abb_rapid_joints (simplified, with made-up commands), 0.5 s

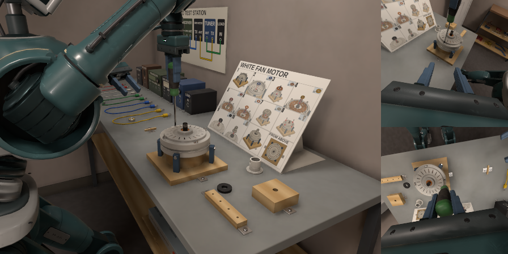R joints 130 3 -108 82 -48 83 65, 407 53 263, 0 1 -100, -9 100 1, 29. L joints 93 104 -90 137 -50 48 -48, 325 230 193, 33 -77 -55, -92 -40 1, 48. Torso joints 322. Base. Camera 50 -731 436, 44 82 -36, 88 -47 0
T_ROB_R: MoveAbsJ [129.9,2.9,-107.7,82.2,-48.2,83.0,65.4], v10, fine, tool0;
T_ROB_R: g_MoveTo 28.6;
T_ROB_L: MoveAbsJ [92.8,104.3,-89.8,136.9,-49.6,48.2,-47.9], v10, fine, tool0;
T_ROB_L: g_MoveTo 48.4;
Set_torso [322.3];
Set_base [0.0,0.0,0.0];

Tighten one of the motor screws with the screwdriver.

T_ROB_R: MoveAbsJ [136.7,-0.9,-117.5,81.3,-38.0,78.0,116.2], v80, fine, tool0;
T_ROB_R: g_MoveTo 1.2;
T_ROB_L: MoveAbsJ [92.8,104.1,-89.7,136.8,-49.7,48.2,-47.8], v10, fine, tool0;
Set_base [0.0,0.2,0.0];
